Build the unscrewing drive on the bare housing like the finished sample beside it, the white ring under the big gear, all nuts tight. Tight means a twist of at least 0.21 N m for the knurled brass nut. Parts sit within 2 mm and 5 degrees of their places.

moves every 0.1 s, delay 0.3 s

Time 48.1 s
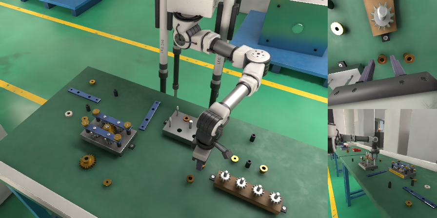C547 R531717378500600500453499412044e586656452

R500500500500500500475
hold
hold
hold
hold
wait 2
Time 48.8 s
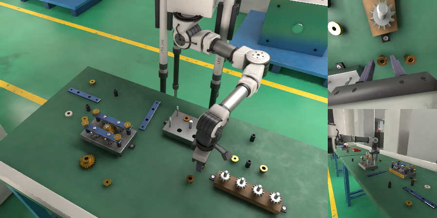C547 R531718378500600500453499412044e586657452

hold
hold
R500500500500500500490
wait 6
R500491501
R500480504
R498468514
R496462525
R495462535
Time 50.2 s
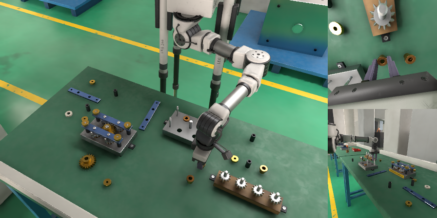C547 R531717379500600500453499412027e586656452

R495466539
R495474537
R496481532
R496497528e509499512
R496511526e510507511
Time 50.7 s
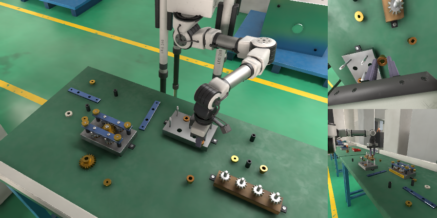C547 R529699393500600499453499412027e591647459

R496522524e510511510
R497526521e508512508
R498524514e506512505
R499519508
R499513503
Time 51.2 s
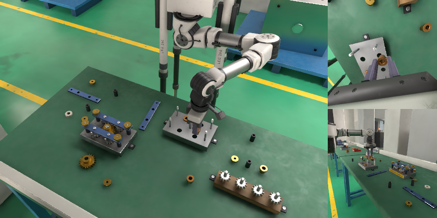C547 R528700406500600499453499412027e597647466

R500508501
R500504500
hold
hold
hold
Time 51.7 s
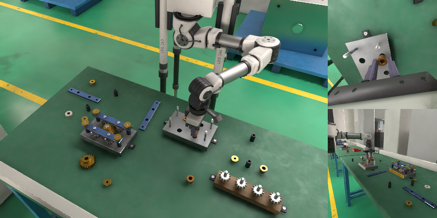C547 R527709410500600500453499412027e599651467

R500500500
R500502500
R500504500
R500506500
R500508500
R500510500
R500511500
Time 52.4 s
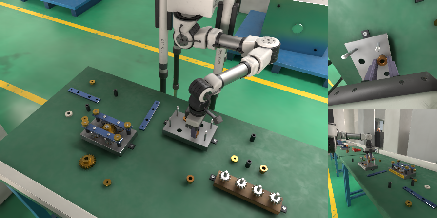C547 R527711410500600500453499412027e599651467

R500509500
R500506500
hold
hold
R500501500500500500510
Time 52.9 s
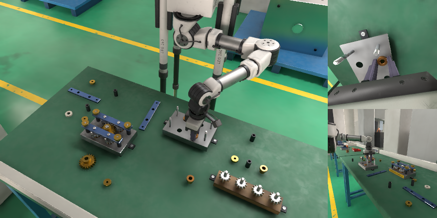C547 R527715410500600500453499412027e599654467

hold
hold
hold
R500495499
R500486498
R499480492500500500507
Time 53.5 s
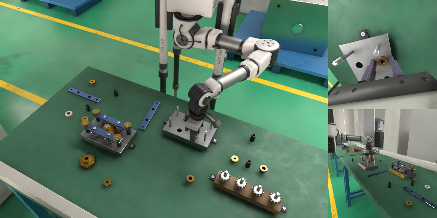C547 R527716410500600500453499412037e599654467

R497481482
R495488471
R494495464
R494501458
R493503451
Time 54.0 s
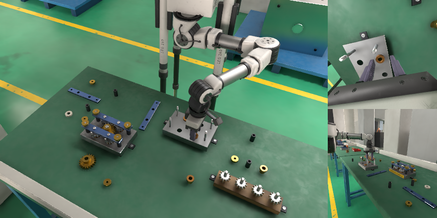C547 R527710408500600500453499412044e597651465

R492505447
R491505445
R492506448499500499500
R493507454
R495509466
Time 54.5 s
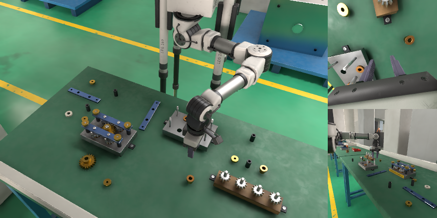C547 R523709385499600500453500412044e585651451

R497510479
R499509489
hold
hold
hold
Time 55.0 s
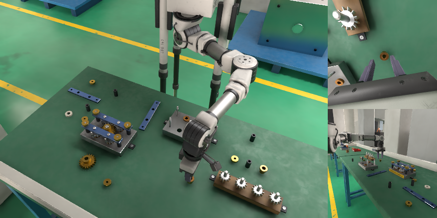C547 R520712365500600500453500412044e571654440

R500506500
R499512500
R499513500
R500508500
hold
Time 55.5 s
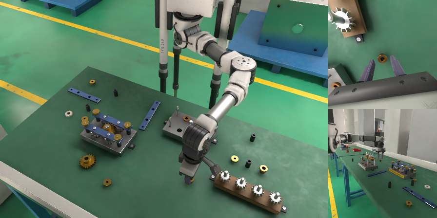C547 R520714364500600499453500412044e570655439

R500501500
hold
R500500500500500500475
hold
hold
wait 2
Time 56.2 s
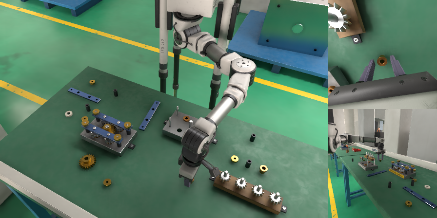C547 R519718364500600499453500412044e570657439

hold
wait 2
R499490502
R499481506
R497476521
R495478537
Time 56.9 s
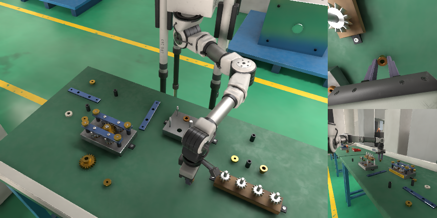C547 R520718364500600499453500412027e570657439

R493483549
R492488555
R492492559
R492493559e524496523
R492494557
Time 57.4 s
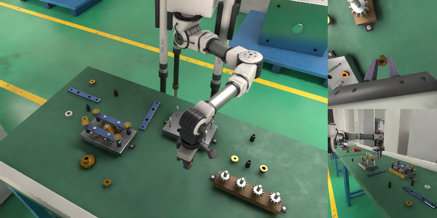C547 R518708376500600499453499412027e578651445

R492495553
R493497546
R494500538
R496506528
R497510519
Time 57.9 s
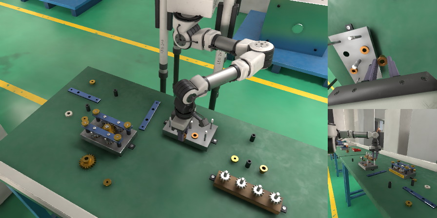C547 R514705405501600499453499412027e589648456

R499511509
R499509503
hold
hold
R500500500
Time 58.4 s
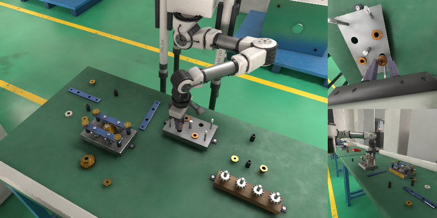C547 R512708418500600499453500412027e593648460

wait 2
R500501500
R500502500
R500504500
R500506500
R500509500
R500510500
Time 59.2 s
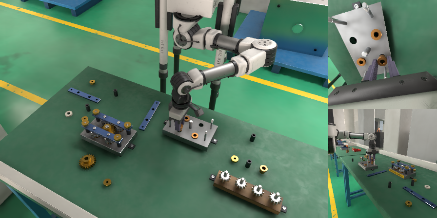C547 R512710418500600499453500412027e593649460

R500510500
R500509500
R500506501
hold
R500501500
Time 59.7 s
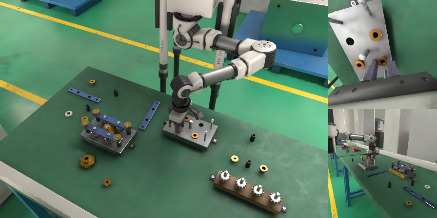C547 R512714418500600499453500412027e593651460

hold
hold
R500501500500500501510
hold
hold
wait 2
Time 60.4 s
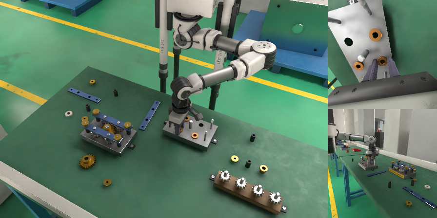C547 R512715418500600499453499412027e593652460

hold
R500495500
R500485500
R501474499
R503467498
R509467495500499499507
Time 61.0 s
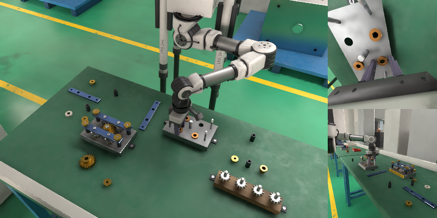C547 R512714418500600499453499412037e593652460

R520472489
R532479482500500500500
R541484476
R544489475
R540493477
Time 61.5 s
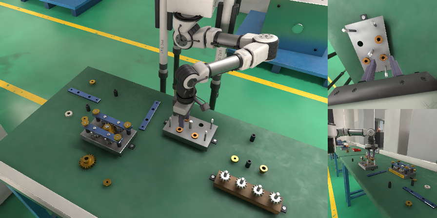C547 R518699415500600499454499411037e594645463

R537498479
R538503479
R541508476
R544512474
R547515473
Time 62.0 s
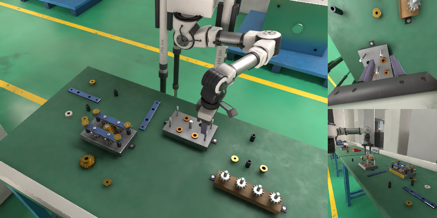C547 R538695403500600499453499412044e599645470

R548516473
R548516473
R547515472
R546515473
R544514474
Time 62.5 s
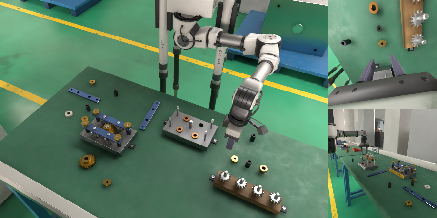C547 R561702390500600500453499412044e601650471

R540513477
R533512480
R524513485
R514513491
R507511496
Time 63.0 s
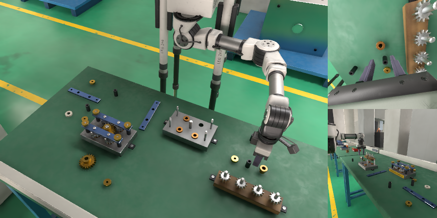C547 R583709377499600500453500412044e599655467

hold
hold
hold
hold
R499506500
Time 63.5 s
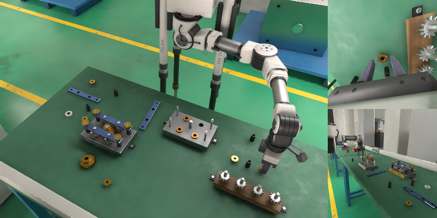C547 R588714373500600499453499412044e597658464

R499512499
R500513500
R500508500
hold
R500501500
R500500500500500500475
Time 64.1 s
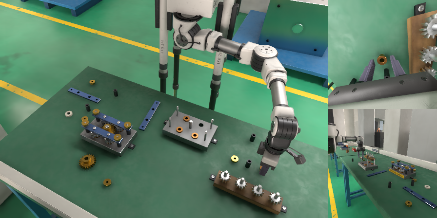C547 R588717373500600499453499412044e597659464

hold
R500500500
hold
hold
hold
hold
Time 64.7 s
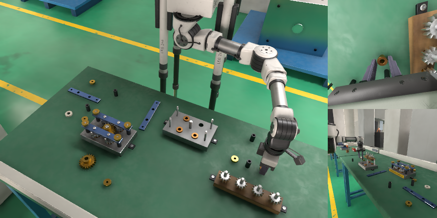C547 R588718373500600499453499412027e597660464

hold
R499489500500500500490
R497476502
R489465510
R480464520
R470468530
R463476536e512491521
R459481539e511492521
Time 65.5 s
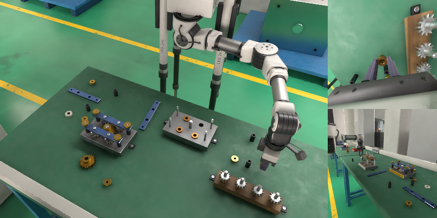C547 R587712374500600499453499412026e598656465

R457484540
R457485541
R457485542
R457485542
R457486541
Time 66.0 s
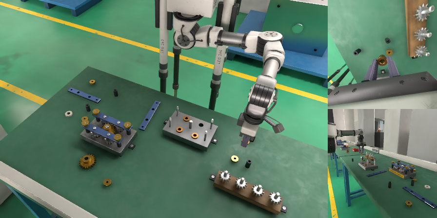C547 R571699390501600499453499412026e604649476

R461489537
R465495533
R470507528
R475518524
R482529518
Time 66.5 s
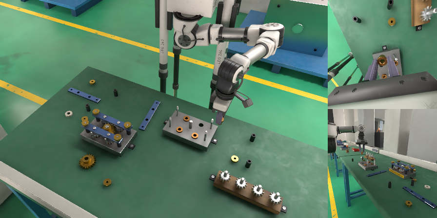C547 R548691413501600499453499412026e606644483

R487534512
R492532507
R495525504
R497517502
R499510501
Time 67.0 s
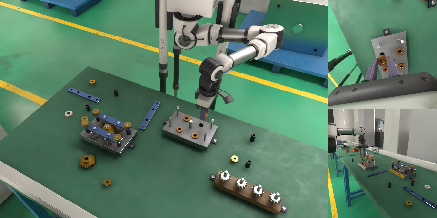C547 R537701424500600499453499412026e606647483

R500505500
hold
hold
hold
R500500500
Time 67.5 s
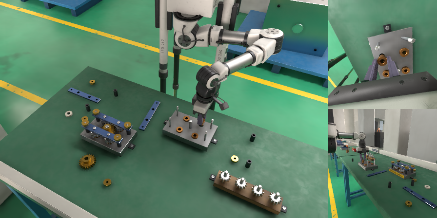C547 R535709425500600499453499412026e607651482

R501502501
R501504501
R500506500
R499508500
R500510500
R500510500
R500510500
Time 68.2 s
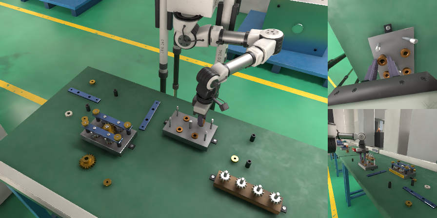C547 R535711425500600499453499412026e607652482

R500506500
hold
hold
R500501500500500500511
hold
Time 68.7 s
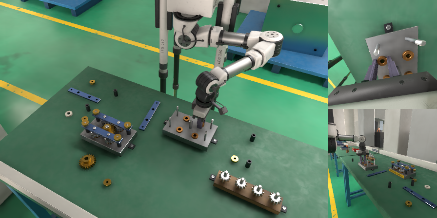C547 R535715425500600499453499412026e607654482

hold
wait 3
R500494500
R500484500
R499473500
R497467500
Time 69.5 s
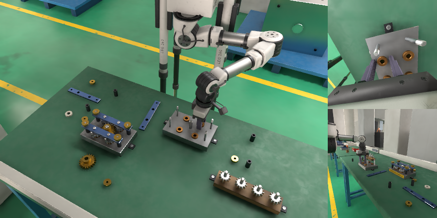C547 R535716425500600499453499412037e607654482

R490468501500500500511
R478472503
R468479505
R463486505
R458491506
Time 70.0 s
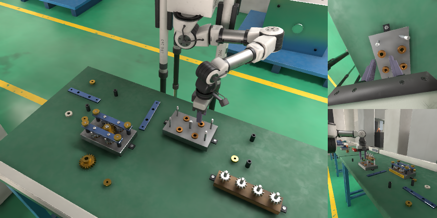C547 R534703425500600499453499412037e606647482

R451493507
R446495508
R444497509
R443499508
R443500508
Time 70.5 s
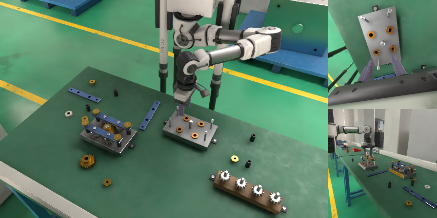C547 R514696429500600499453499412048e596640468

R442500508
R443500509
R443500509
R443500508
R443500508
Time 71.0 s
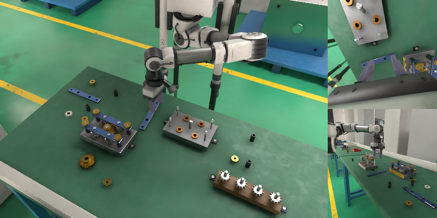C547 R485695433500600499453499412048e575634448

R442499508
R442500508e443514480
R442500508e442518483
R443501509
R443499508
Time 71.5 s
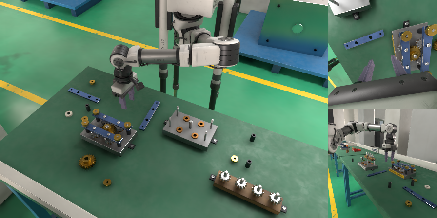C547 R456695438500600499453500412048e547631435

R446502508
R449507507
R452515507
R451521507
R450526507
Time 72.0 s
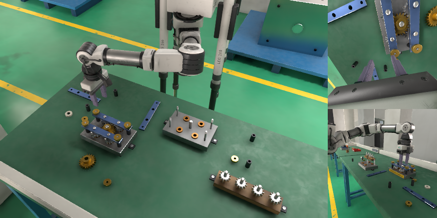C547 R427695443500600500453500412048e517636431

R450528507
R453527507
R458525506
R468521504
R480517502
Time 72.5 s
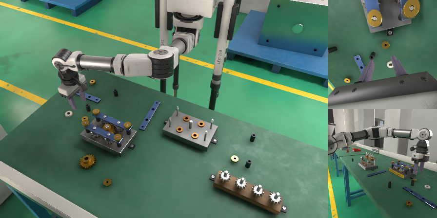C547 R402705447500600500453500412048e492643435

R490511501
hold
hold
hold
R500511499
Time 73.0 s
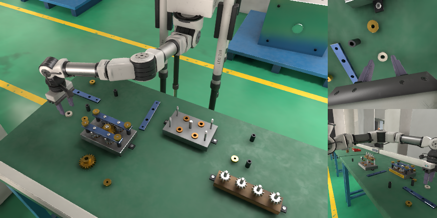C547 R388715449500600500453500412048e478650440

R500522499
R501522500
R500511500
R500503500
R500501500
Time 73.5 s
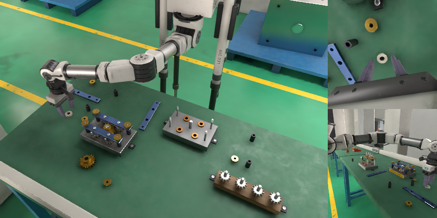C547 R388720449500600499453500412048e478652440

hold
R500500500500500500475
R500500500
hold
hold
hold
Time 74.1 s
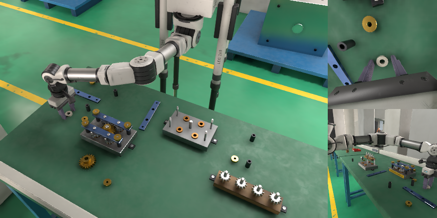C547 R388723449500600499453499412048e478654440

hold
hold
R500500500500500500490
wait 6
R502489500
R506478499
R518467496
R532464494
R544465491
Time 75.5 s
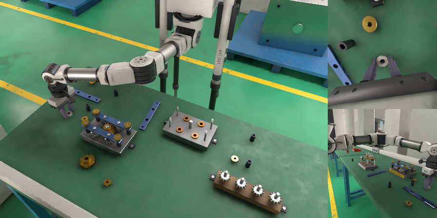C547 R388722449500600499453499412030e478653440

R549468491501500499500
R551470491
R552472490
R553478490
R555484490
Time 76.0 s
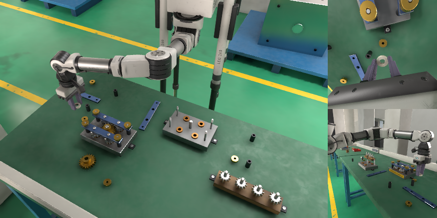C547 R404705446499600499453499412030e495643434

R557491489
R559496489
R559499489
R559500489
R558500489
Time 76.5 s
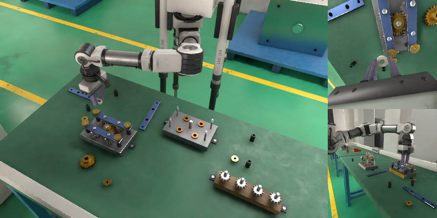C547 R431695440500600499453499412030e522636431

R558500489
R558500489
R558500489
R558501489
R558501489
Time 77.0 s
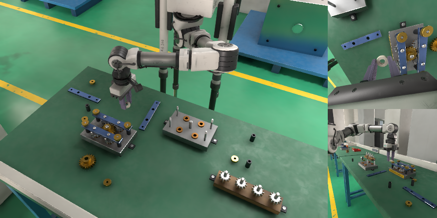C547 R461694434500600500453500412030e552636435

R557500489
R554500490
R548500491
R543501492
R541503492
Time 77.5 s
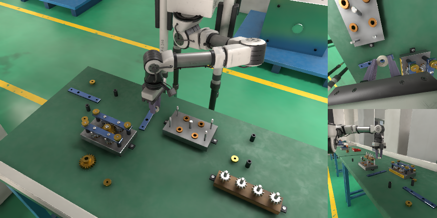C547 R490695428500600500453500412030e579640449

R541505492
R538508493
R533510494500500500500
R523514496
R515515497
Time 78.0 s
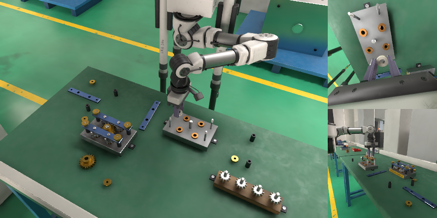C547 R513696424500600500453500412030e594644464

R507513499
R503509499
R500505500
hold
hold
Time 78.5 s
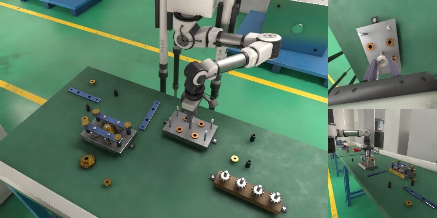C547 R524701422500600500453500412030e600649471

hold
R500501500
R500502500e500504499
R499504500e501506499
R499507500
R500512500
